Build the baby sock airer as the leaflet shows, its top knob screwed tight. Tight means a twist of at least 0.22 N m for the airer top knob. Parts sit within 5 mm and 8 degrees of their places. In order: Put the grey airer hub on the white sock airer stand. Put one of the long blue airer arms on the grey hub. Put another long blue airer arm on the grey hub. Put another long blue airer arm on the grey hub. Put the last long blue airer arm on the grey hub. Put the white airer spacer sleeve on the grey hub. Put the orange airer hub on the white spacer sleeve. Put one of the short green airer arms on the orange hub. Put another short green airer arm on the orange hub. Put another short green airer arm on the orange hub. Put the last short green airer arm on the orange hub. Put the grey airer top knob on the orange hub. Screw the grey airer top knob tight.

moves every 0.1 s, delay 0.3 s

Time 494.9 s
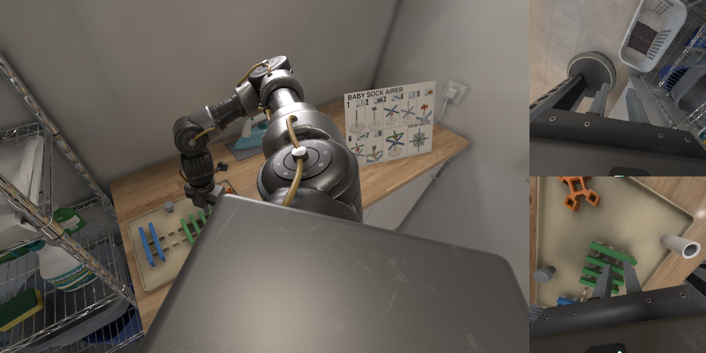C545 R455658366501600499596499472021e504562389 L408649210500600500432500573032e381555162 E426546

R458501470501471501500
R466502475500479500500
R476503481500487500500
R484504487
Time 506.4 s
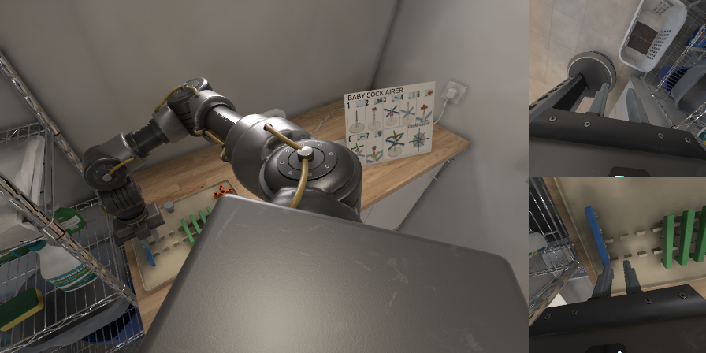C545 R416660342501600499586500552021e462568373 L409650210500600500432500573032e382556162 E426546

hold
hold
hold
R501503500
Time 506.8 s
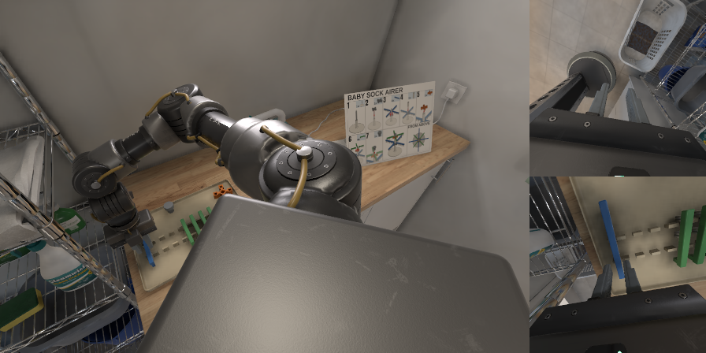C545 R413661340500600499586500552021e459569371 L409650210500600500432500573032e381556162 E426546

R500508500501500500500
R500514500
R500516500
R500514500
R500509500
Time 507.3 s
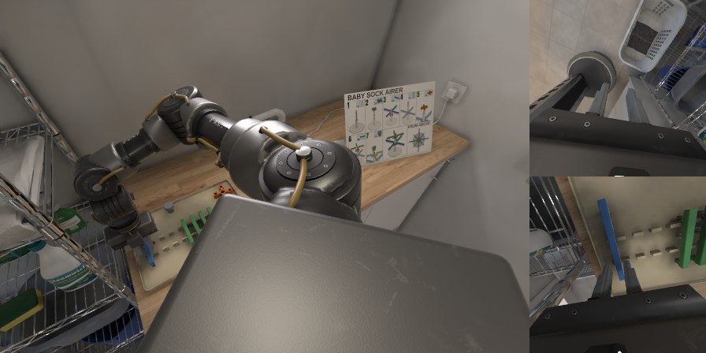C545 R413664340500600500586500552021e459571370 L408649210500600500431500573032e381556162 E426546

R500504500
hold
hold
R500500500500500500479
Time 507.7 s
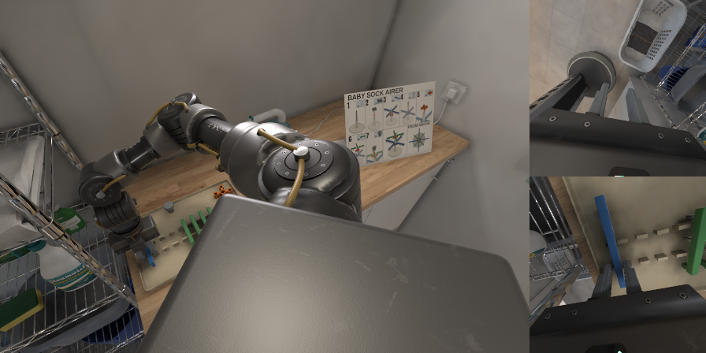C545 R413669340500600500586500552021e459573369 L409649210500600500432500573032e381556162 E426546

hold
hold
hold
hold
hold
